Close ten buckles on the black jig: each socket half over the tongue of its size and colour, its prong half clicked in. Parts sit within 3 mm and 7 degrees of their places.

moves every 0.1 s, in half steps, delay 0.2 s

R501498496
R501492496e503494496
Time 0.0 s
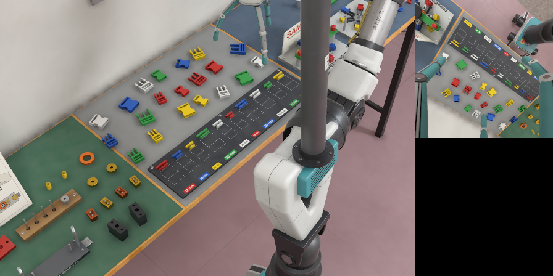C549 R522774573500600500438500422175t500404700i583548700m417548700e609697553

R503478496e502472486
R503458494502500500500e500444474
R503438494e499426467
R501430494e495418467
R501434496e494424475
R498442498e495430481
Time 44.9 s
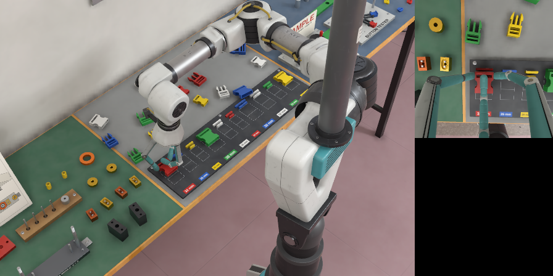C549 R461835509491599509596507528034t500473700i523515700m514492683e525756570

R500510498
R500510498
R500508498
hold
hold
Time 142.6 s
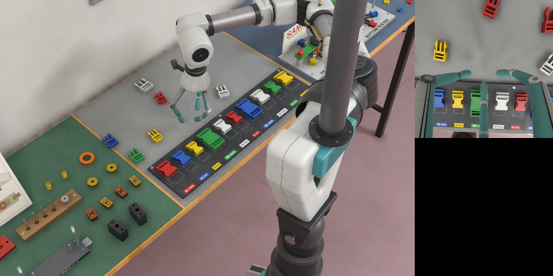C549 R479830554495600505595503531042t500462700i533519700m495503699e565755584

R408498604
R409496602
R411496602
R413496599502500502500
R420502592
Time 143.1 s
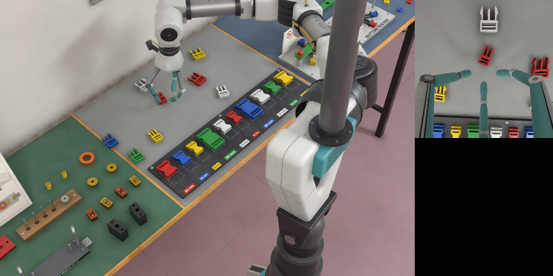C549 R460830575495600505595503531042t500462700i533519700m495503699e553753583

R432508577
R449516557
R466518538
R481514518
hold
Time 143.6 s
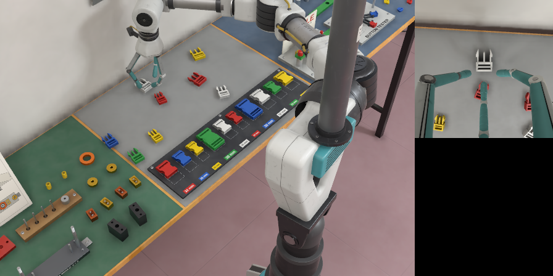C549 R445832592495600504595503531042t500462700i533519700m495503699e539753578

hold
hold
R502498498
hold
hold
R501506496
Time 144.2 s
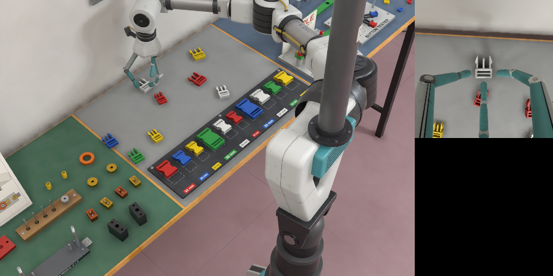C549 R444833594495600505595504531042t500462700i533519700m495503699e536754577

R499514496
R499522496498500500500
R500522498
R500520498
R502516498
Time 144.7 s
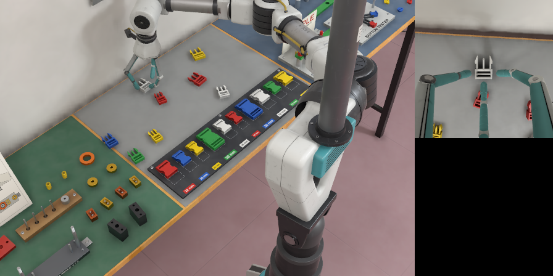C549 R444836594495600505595504531042t500462700i533519700m495503699e536755576

hold
R501504496
hold
hold
hold
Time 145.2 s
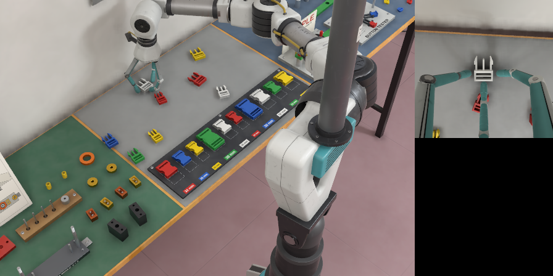C549 R444839594495600504595504531042t500462700i533519700m495503699e536757576

Rt500511500i490495500
hold
hold
Ri497497499
Rt500504499i496495498
Rt500505499i495493498
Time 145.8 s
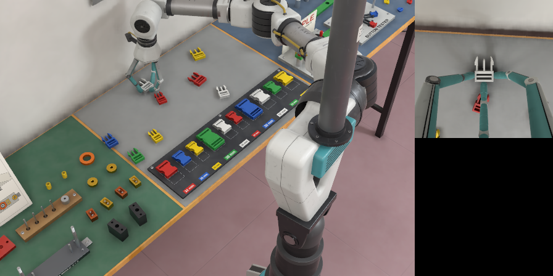C549 R444839594495600504595504531030t500472700i525516700m495503699e536757576

Rt500507498i494492497
Rt500508498i494490497
Rt500509498i493489497
Ri492488498
hold
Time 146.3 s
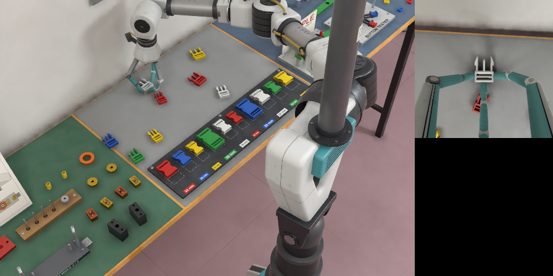C549 R444839594495600504595504531028t500473699i524515699m495503699e536757576

hold
R502480498
R507462495
R530446488
R561444481502502500500
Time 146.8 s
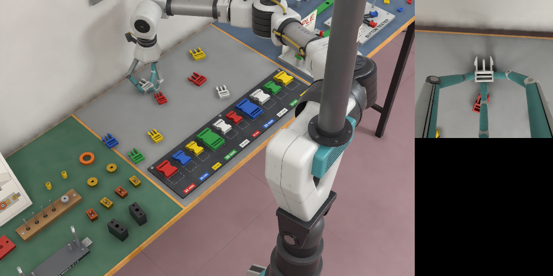C549 R444839594495600504595504531028t500473699i525514700m495503699e536757576

R595458471
R620474465500502500500
R635490459498502498500
R639494457498502498500
R639496457
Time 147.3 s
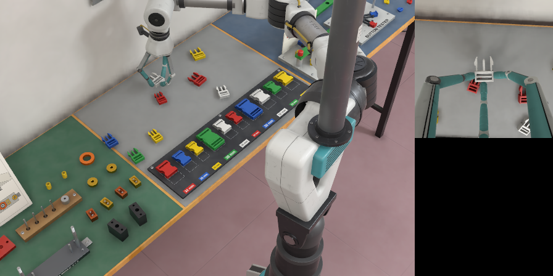C549 R456830591494600505595504530028t500473699i525514700m495503699e550753582

R639496457498504500500
R639498457
R639498457
R639498457498502498500
R639498457e634474479
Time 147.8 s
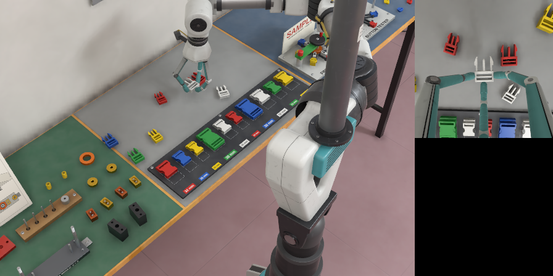C549 R484830583494600505596504528028t500473699i525514700m495503699e577752585

R639496457500502498500
R640496455500502498500
R638496455498504498500
R639498457
R637498459
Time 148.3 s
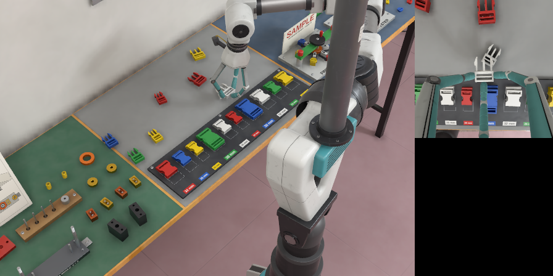C549 R513830575494600506596504527028t500473699i525514700m495503699e605747581

R635500459500502500500
R621508463500502500500
R600518468
R564528479
R532534488498502498500
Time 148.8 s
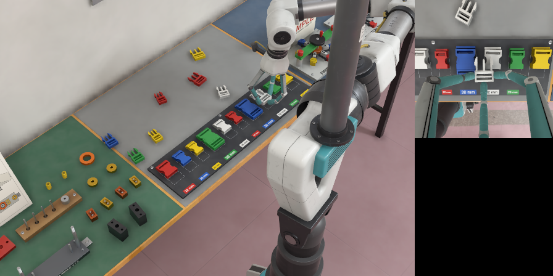C549 R540830568494600505597504525028t500473699i525514700m494503699e631739568

R509526495
hold
hold
R501498496
hold
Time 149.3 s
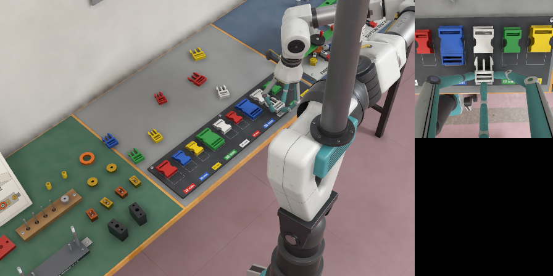C549 R548836565495600504597504524028t500473699i525514700m495503699e636737564

hold
R498500498
R498504498502502500500
R496506499
R494504501
R491502505
R489500506
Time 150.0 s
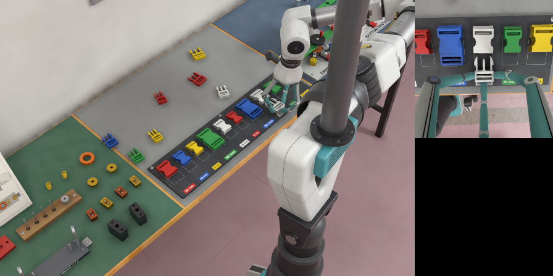C549 R548837565495600505597503523028t500473699i525514700m495503699e636737564

R489498508
R489498508
R488498510
R489498508
R489498508
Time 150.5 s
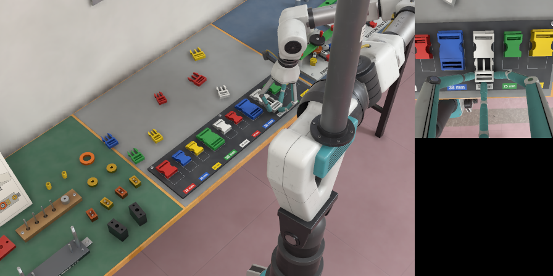C549 R546837567495600505597503523028t500473699i525514700m495503699e634738566

R489498508
R489498508
R489498508
R489498508
R489498508
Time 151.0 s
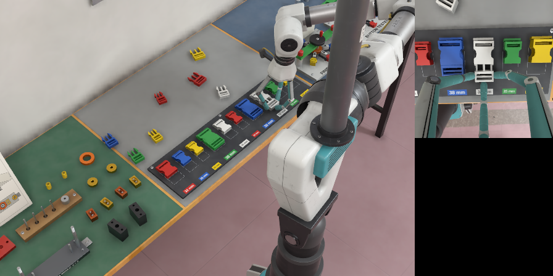C549 R544837570495600505597503523028t500473699i525514700m495503699e632739567

R489498508
R489498508
R489498508
R489498508
R488498510
